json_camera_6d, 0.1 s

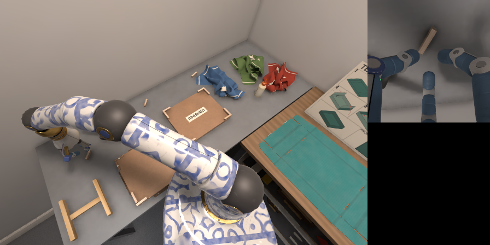R -449 114 744, 1 50 87, -99 -8 6, 28, tips 0 -22 146, 19 11 147, -19 11 147. Base. Head -6 60. Camera 765, 0 -50 -87
{"arm": {"position": [-0.449, 0.114, 0.744], "rotation": [-0.102, 0.863, -0.494, -0.995, -0.083, 0.061], "gripper": 0.028, "thumb": [0.000, -0.022, 0.146], "index": [0.019, 0.011, 0.147], "middle": [-0.019, 0.011, 0.147]}, "base": [0.000, 0.000, 0.000], "head": [-0.099, 1.052]}

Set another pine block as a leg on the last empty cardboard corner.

{"arm": {"position": [-0.447, 0.132, 0.763], "rotation": [-0.102, 0.864, -0.494, -0.995, -0.082, 0.061], "gripper": 0.028, "thumb": [0.000, -0.022, 0.146], "index": [0.019, 0.011, 0.147], "middle": [-0.019, 0.011, 0.147]}, "base": [0.000, 0.000, 0.000], "head": [-0.100, 1.051]}
